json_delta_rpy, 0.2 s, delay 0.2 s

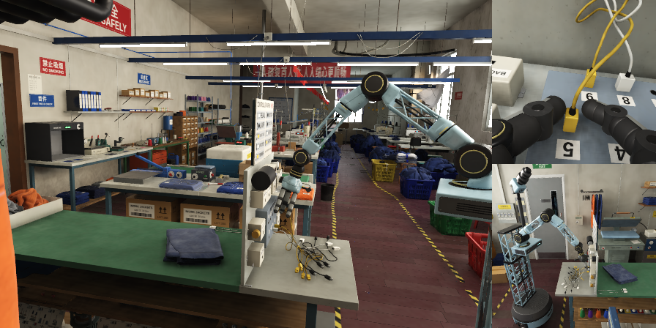R 849 78 212, 29 12 -95, -39 92 0, 16, tips 0 -21 176, 30 125 157, 0 18 178, -30 125 157. Base. Camera 139 1655 702, 50 -85 -15, -86 -51 3

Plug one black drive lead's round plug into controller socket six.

{"arm": {"position": {"x": -16.8, "y": -5.2, "z": 7.8}, "grip": 0.15, "thumb": {"thumb_x": 0.0, "thumb_y": -1.0, "thumb_z": -1.0}, "middle": {"middle_x": 0.0, "middle_y": 1.8, "middle_z": 0.0}}}
